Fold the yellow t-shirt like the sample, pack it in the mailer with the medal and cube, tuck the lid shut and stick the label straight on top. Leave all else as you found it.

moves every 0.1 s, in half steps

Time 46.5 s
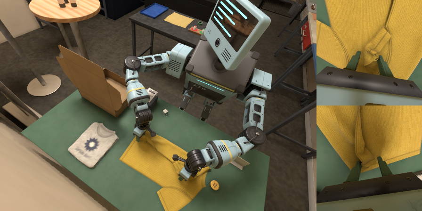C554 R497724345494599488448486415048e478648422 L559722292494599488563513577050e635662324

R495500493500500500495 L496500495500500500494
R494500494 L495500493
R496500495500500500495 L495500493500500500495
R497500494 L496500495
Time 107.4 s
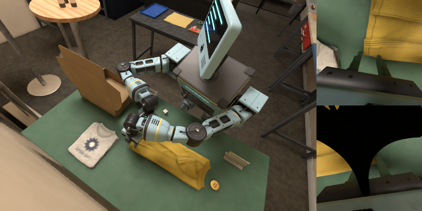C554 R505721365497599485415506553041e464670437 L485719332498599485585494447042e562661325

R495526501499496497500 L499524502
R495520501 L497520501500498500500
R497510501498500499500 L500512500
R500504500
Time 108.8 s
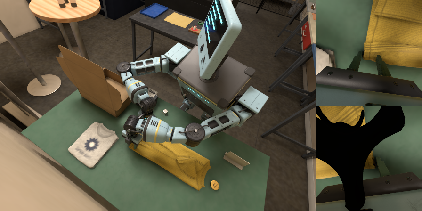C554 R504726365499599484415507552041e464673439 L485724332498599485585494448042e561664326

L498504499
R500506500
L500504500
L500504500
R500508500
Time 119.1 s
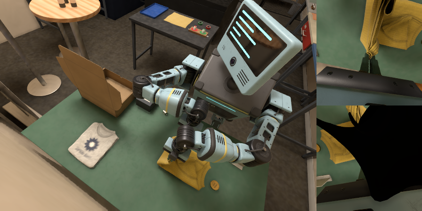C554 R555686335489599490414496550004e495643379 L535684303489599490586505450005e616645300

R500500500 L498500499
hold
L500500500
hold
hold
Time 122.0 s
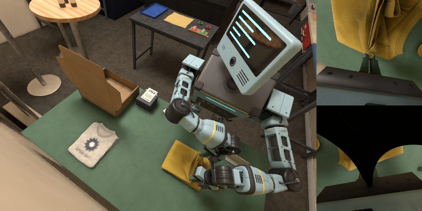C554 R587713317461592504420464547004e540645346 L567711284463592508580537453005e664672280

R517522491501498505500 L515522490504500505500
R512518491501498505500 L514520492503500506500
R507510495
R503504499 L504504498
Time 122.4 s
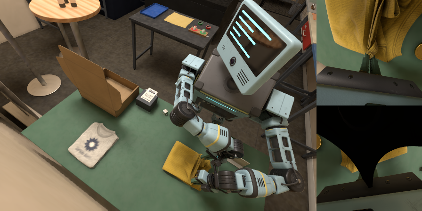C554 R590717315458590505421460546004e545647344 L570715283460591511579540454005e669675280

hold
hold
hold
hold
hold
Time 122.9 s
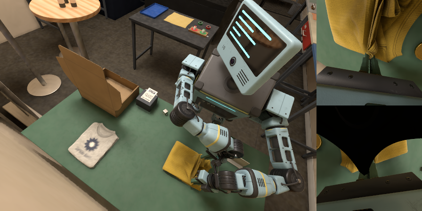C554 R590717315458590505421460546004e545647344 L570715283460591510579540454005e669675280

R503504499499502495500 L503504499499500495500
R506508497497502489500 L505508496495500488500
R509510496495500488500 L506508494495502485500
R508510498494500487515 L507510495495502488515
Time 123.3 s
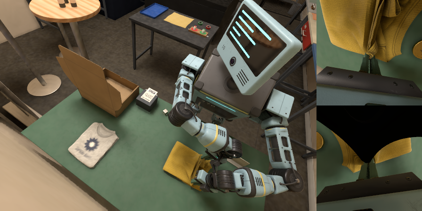C554 R591718315463593504419466547004e543648345 L571717282466594508581534452005e666673280

R508510498494500487504 L509510496495500488503e492486498
R509510496494500487508 L509508496494500487497
R509508496494500487500 L510506494495500485500
R510508494494500487509 L511508493495500485510
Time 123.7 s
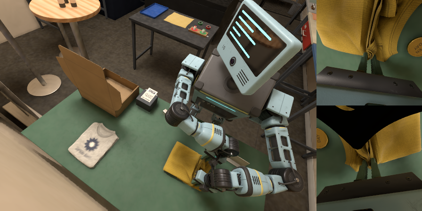C554 R593720314472596499416476549012e539650346 L573718281475597505584524451012e664671280

R513506494494500487500 L511506493495500485500
R513506494492500486505 L513506494495500485506
R513504494492500486500 L514504492495500485500
R515504495492500486504e485500505 L514504492492500486503
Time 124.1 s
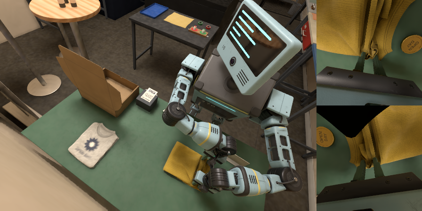C554 R596721313482598494414488550022e536652347 L576720279486599501586513450023e661669280

R516504493494500487500 L516502493492500486500
R517502491494500487500 L516502493495500485500
R517502491494498487500 L517502491496500486500
R517500491494498487500 L517500491495500488500
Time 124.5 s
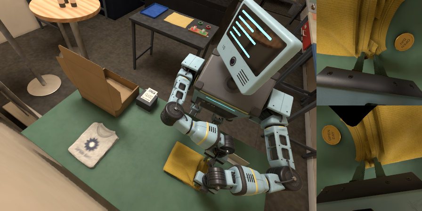C554 R599722311492599489414499550026e534653347 L579720278496600496587501450026e658667280

R517500491495500488500 L518500490495500488500
R518500490494500490500 L518500490497500489500
R516500489495500493500 L518500490496500491500
R518500490495500493500 L517500491496500491500
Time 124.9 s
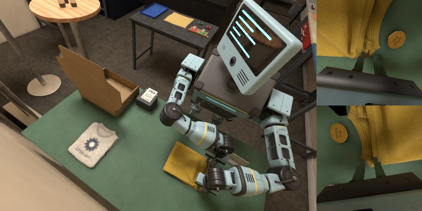C554 R603722309500599485414507550026e533655348 L583720275504600493586493450026e658666280

R518500490495500493500 L517498491498500492500
R517498491497500494500 L518498490497500494500
R518498490497500494500 L519498488497500494500
R518496490499500495500 L515496490499500495500
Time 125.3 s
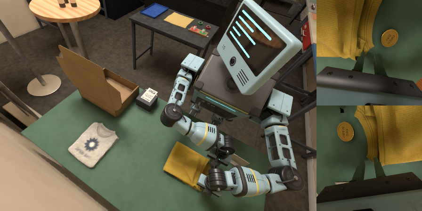C554 R607721306505598482414513550026e534657347 L587720273510599491586487451026e659665280

R509482496 L509480493501500498500
R500464500501500503500 L502464497501500503500
R496456502e500468500 L498456499502500504500
R496458502502500504500 L498458499502500504500
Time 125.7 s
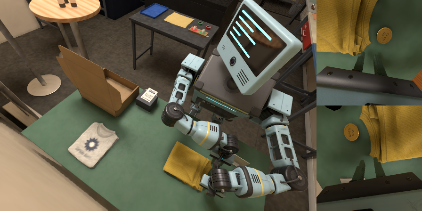C554 R607715306505598482414513550026e535653347 L588713272509599492586488450026e660662279

R479466508504496505500 L493466496502494504500
R461472514504492505500 L488476497502486504500
R444470520504490505500 L482478499502480504500
R435464527506488506500 L478474499504478505500e483482502
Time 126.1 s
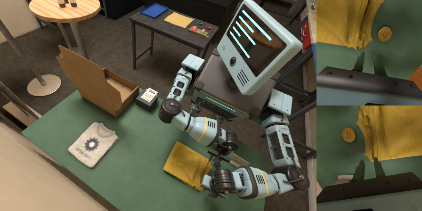C554 R600708309502599485411508546026e529648350 L585707272507600494590491458026e659660279

R429460530506486506500 L476470498503476506500
R426460531508486507500e445472535 L477468496503474506500
R427462529508486507500e446472538 L476470498504474505500
R433464528506486506500e454476535 L478472499504476505500
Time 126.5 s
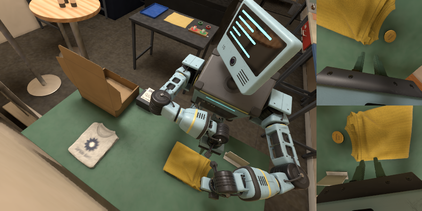C554 R586700315499599489407503537026e517643357 L581701271503600498596496474026e655656280

R442468524506488506500 L482476499502480504500
R455474518506492506500 L486480496501484505500
R475488511503496502500 L494492499501490503500
hold
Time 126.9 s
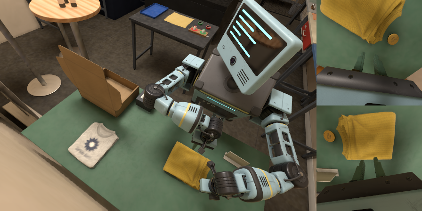C554 R574694319496600492405499530026e510640363 L577696271500600500599500488026e653655280

hold
L500500500
R498500499502498501500
R492502493502492501500 L499502502501494498500
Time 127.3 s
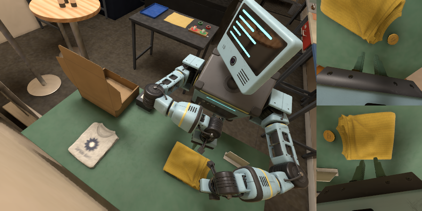C554 R574694319496600493404499529026e510640363 L577696271500600500599500488026e653655280

R487506490501486498503 L498506503501486498503
R482510487502480497500 L498508503501482498500
R480512486504476498500 L497508505502480497500
R480512483504474498500 L497510505502478497500
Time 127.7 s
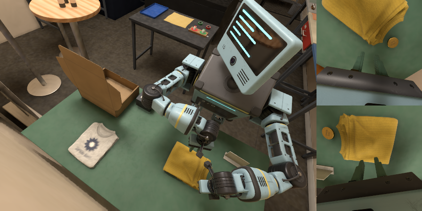C554 R571696317499600494401500515029e508643364 L577698272502600501600498501029e651655280

R478512482504472498500 L497512505502476497500
R473514482505468496500 L497512505502472497500
R472516481505466496505 L496510507503470495505
R471516478505464496500 L496510507503470495500
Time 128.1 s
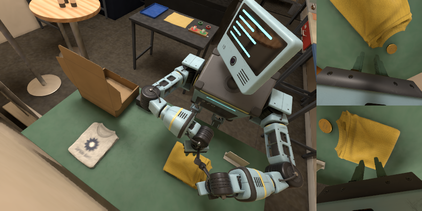C554 R565699313503600498400503492033e506647365 L576700273505600504598495521032e649657281

R471516478505464496503 L498512508503470495504
R468516479505464496500 L498514508501468494500
R468516479505462496500e496510502 L495514509501466494500
R468516479505460496500e501506498 L495514509502466497500
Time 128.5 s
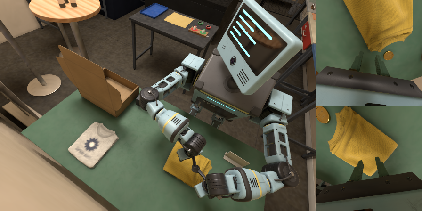C554 R558702308507600503407507465036e505650366 L575703275507599507589490544036e647659282

R468516476505460496504 L498514508502468497505
R469516477505462496500 L496512507503468495500
R470516480504464498500 L495514509503468495500
R470516480502464497500 L495512509503468495500e495502501
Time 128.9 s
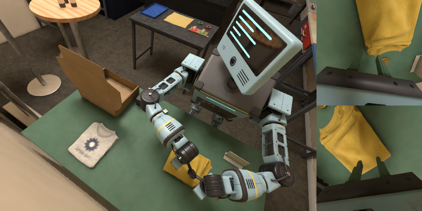C554 R551706303508599508421512440040e506653365 L574706276508599511576486564041e646661282

R470514480503466495504 L498512508502470497503
R472512481505468496500 L497510505502472497500
R473512482504470498500 L497510505502474497500
R477514484503472499500 L497510505502478497500
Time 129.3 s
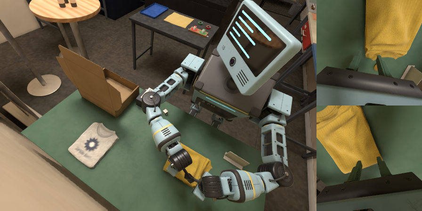C554 R545709299509599513439516423044e508655362 L574708278508599515559483579044e645662283

R478512487503476499500 L497508505502480497500
R482508487504478498500 L497508505502482497500
R485506489502482497503 L497506505499484497503
R491504495500490500500
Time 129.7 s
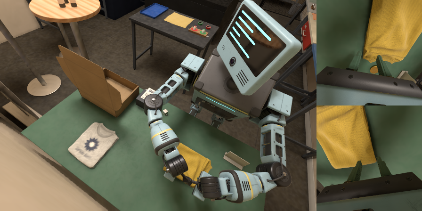C554 R541711296509598517453519414047e511657360 L573710279509598517547481586047e644663283

R497502498 L500500500500498500500
hold
R500500500500500500500
hold
hold
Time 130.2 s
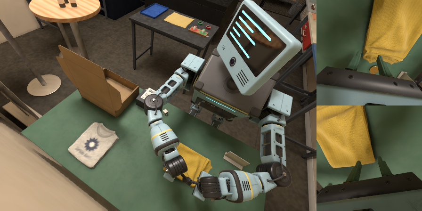C554 R541711296508598517454518413047e511657360 L573710279508598517547481586047e644663283

R500508500 L499510502
R500518500e500502500 L498520503
R501528503 L500528504
R501530503 L500530504
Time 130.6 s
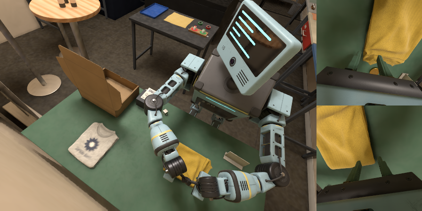C554 R541715296508598517454518413047e511658360 L573714279508598517547481586047e644665283

R501534503 L501532503
R501532503501500498500 L498530503
R501528503 L498528503
R502522501 L499522502500498500500
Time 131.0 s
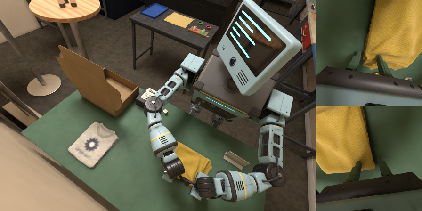C554 R541722297509598517454519413047e511661360 L573720280508598517547481586047e644669284

R500514500 L502512501
R500504500
L500500500
hold
hold
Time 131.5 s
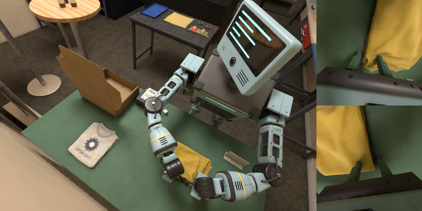C554 R541723297509598517454519413047e511662360 L573722280508598517546481587047e644670284

R500504500 L500502500
R500506500 L500504500
R500508500 L500506500
R500508500 L500506500
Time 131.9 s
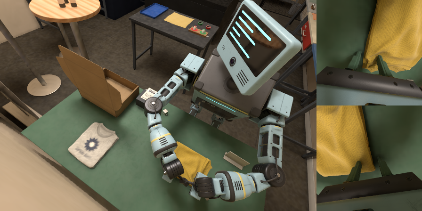C554 R541724297509598517454519413047e511663361 L573723280508598517546481587047e644670284

R500510500 L500506500
R500510500 L500504500
R500508500 L500504500
R500510500 L500504500
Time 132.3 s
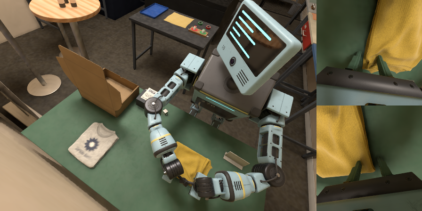C554 R541726297509598517454519413047e511664360 L573724280508598517546481587047e644671284

L500504500
R500508500 L500506500
hold
L500508500
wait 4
R500508500503500499496 L500506500503502499496
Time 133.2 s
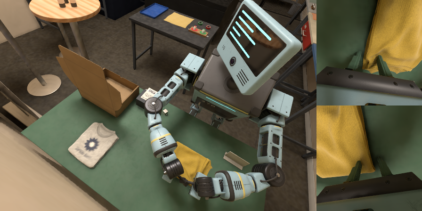C554 R541726297509598517454519413047e511664361 L573724280508598516546482587046e644671284

R501508503 L501506503504502498500
R502508504503500499493 L501506503504502498496
R503508506 L502508504504500498500
R503508506505500499496 L502506504504500498495
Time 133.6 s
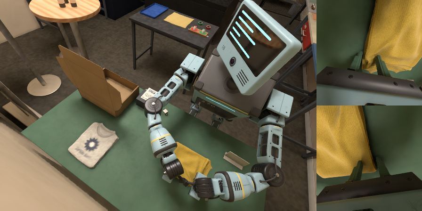C554 R541726297509598517454520414037e511664361 L573724281509598518546479586035e644671284

L503506506
R503508506504500498496 L503506506504500498497
L503508506
R503510506504498500494 L503508506504500498495
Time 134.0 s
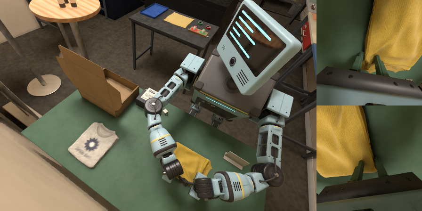C554 R542726298510598519454521414029e512664360 L573724281510598520546478586029e643671284

R505508507504498500500
R503508506504500498497 L504506505503500499497
R503508506504500498500 L503506506504500498500
R503508506503500499495 L504506505504500498496
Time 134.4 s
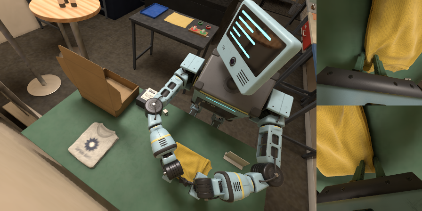C554 R542726299511597521454523414022e512664360 L574724282511597521546476586023e643671284

R503508506503500499500 L503508506
R501508505503500499497 L502508504501500498496
R501510505503500499500 L502508504
R501508505503500499495 L502508504503500499495
